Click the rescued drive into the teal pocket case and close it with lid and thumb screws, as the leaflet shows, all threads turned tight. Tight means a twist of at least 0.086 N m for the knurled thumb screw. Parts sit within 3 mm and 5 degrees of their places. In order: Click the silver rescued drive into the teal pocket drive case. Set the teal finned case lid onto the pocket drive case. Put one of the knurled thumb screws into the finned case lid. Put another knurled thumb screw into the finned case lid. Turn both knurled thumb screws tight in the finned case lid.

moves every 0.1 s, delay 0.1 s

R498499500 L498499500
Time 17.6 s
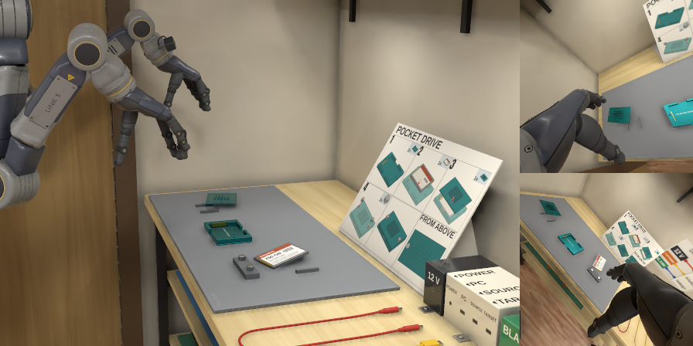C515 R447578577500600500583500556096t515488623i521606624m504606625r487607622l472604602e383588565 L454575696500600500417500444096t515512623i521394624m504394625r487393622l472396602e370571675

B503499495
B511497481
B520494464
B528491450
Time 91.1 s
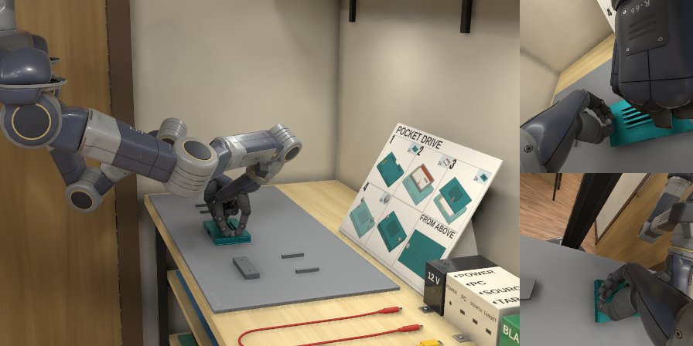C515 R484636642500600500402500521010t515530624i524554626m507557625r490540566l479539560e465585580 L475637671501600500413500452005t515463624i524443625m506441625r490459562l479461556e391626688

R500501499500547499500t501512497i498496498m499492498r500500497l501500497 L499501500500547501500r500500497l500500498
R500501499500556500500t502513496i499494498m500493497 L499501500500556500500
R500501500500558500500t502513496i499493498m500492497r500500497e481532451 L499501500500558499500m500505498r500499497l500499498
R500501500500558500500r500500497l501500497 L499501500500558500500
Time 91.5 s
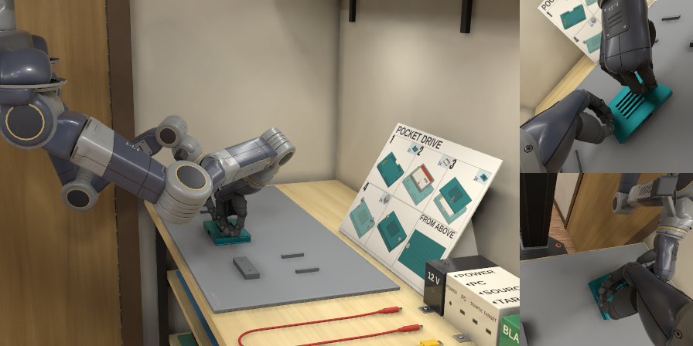C515 R484637642500600499437501578006t515533624i524554625m506554625r490540563l479539557e460598559 L475637671500600500402500518005t516463624i524443625m506442625r490460559l479460554e386624696

R500501499500557500500 L499501499500557500500
R499501499500555499500r500500497 L499501499499555500500t500487496r500499498l500499498
R499501499500554499500r500500497l500500498 L499501499499554500500
R499501499500554500500 L499501499500554500500
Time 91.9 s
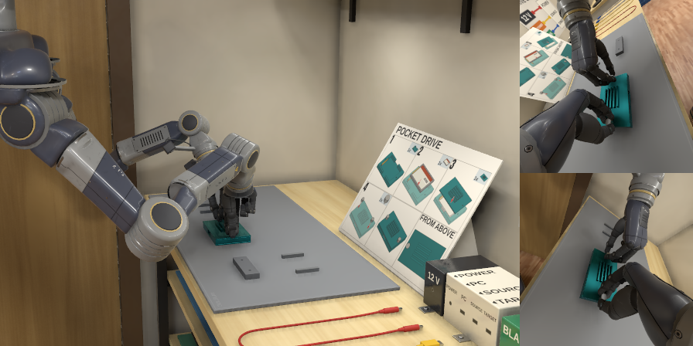C515 R484637642500600499517501599005t515533624i524553625m506554626r490540560l479539554e449609550 L475637671500600500448500585005t515463624i524443625m506442625r490458557l478459552e397614707

R499500500500554500500 L499501499500554501500r499499499
R499500500500555500500r500501498l500501498 L499501499500555501500e546461500
R499500500500557499500 L499501499500557500500
R498500501500545499500e503501530 L499500499500545500500
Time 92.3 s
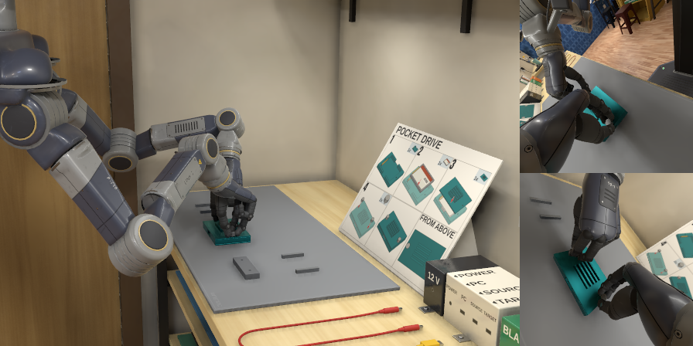C515 R485637642499600500578501563005t515533624i524553625m506554626r490540558l479539553e445615555 L476637671500600500517500599005t515463625i524443625m506442625r490458556l478459551e411602708

R498500501500522499500i498495498r500501499l500501499 L499500499500522501500
hold
L498500499500501500500
Rr499501499l500501500
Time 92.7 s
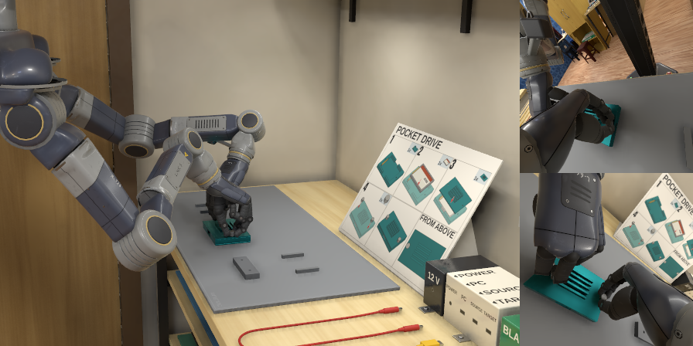C515 R485637642500600500596500526006t514533624i524552625m506554626r490541557l478541551e446615563 L476637671499600500555500584005t515463625i524443625m506442625r489457556l478459551e421594705

Rt502507498i500498499m500496498r500501500 Lt500493498i499503499m500502499
R498499500t499500500i501500500m500499500r500499500l500499500 L498499499t500499500i500499500m500501500
Rt500498500i500501500m500502500r500499500l500499500 Lt500502500i500498500m500498500
Rt500497500i500503500m500503500 Lt500503500i500497500m500497500
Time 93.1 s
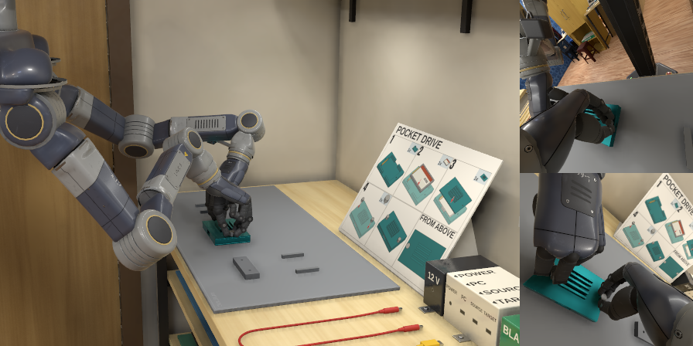C515 R485637642500600500596500527008t514531625i524553625m507555626r490541557l478541551e446615563 L476637671499600500555500583008t515465625i524442626m506442625r489457556l478459551e420595705

R499499500500487500500t500497500i500504500m500504500 L499499499500487500500t500504500i500497500m500496500
R499499500500463501500t500494500i500512500m500511500r500500502l501500501 L499500499501463500500t500507499i500494500m500493500r500501502l500501501
R499500499500448501500t501497500i500510500m500510499r500499503l501499503e502494468 L498500500501448500500m500495500r501503503l501503503e459531513
R499499499501446500500t501500500r500499507 L498499500500446499500i500495500m500497500r500502506l501502505
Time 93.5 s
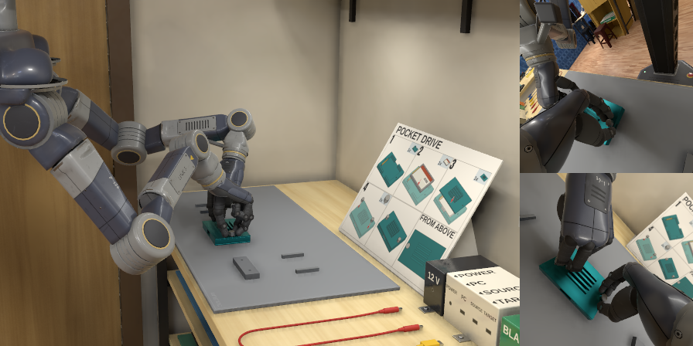C515 R484637643499600499574501568022t514526625i524563625m507564625r490541558l478540552e446614555 L475637671499600501511499599020t515471624i524437625m506435625r490459557l478460552e410603708

R500499499501447500500m500504500l500499506 L499499499499447499500t500501500i500496500r500501504
R501499499501447500500m499500500 L499500499499447500500i500498500r500500503
R501500498501446500500m500499500r500500502 L499500499500447500500i499500500r500500502l500499503
R500500499501445501500m500498500r500500502l500500502 L499499499500446500500i500501500r500500502l500500504
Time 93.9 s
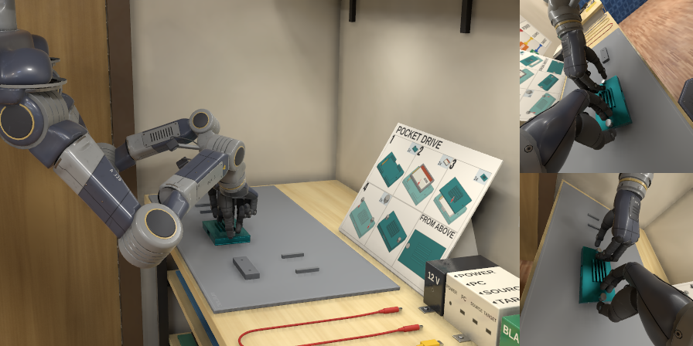C515 R485637642501600499501501600023t514528625i524565625m506567625r490540564l478539558e453606550 L475637671500600500435500576023t515472624i524434625m506435625r490460562l479461556e392617704

R500499499500445501500 L499499499500445500500r500500502
R500500500500444501500l501500501 L499500499501444500500r500500502
R500500500501442500500r500500501l501500501 L499500499501443500500r500500502e499510478
R499499500501441500500 L499500499500442500500r500500502
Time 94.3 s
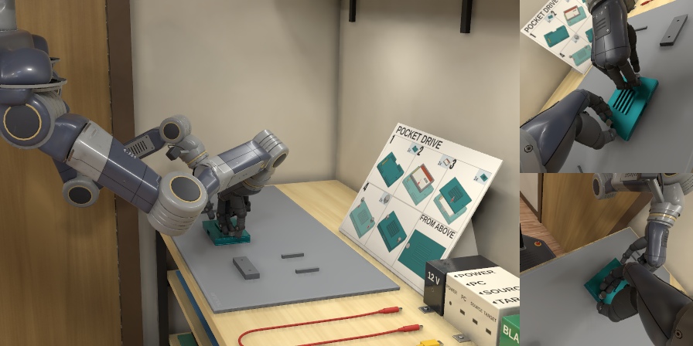C515 R485637642500600499433501574022t515528625i524565625m506565625r490540565l479539559e461597561 L475637671500600499401500512022t515472624i524435625m506435625r490460564l478461560e386624695

R499499500500446500500 L500500499501446500500
R499499500500467500500 L500500498501467500500
R499499500500489500500 L499499498501489500500
L498500499501498501500
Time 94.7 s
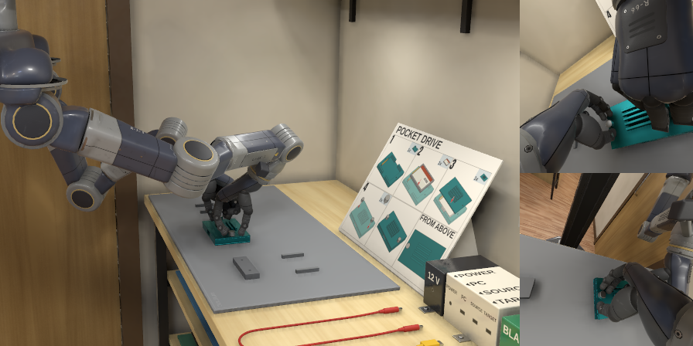C515 R485636643500600500402499520022t515528625i524565625m506565625r490540566l479539560e465585581 L476637671501600499413501451022t515472624i524435625m506435625r490460566l478461560e391625689

L499500499
hold
hold
R500500499
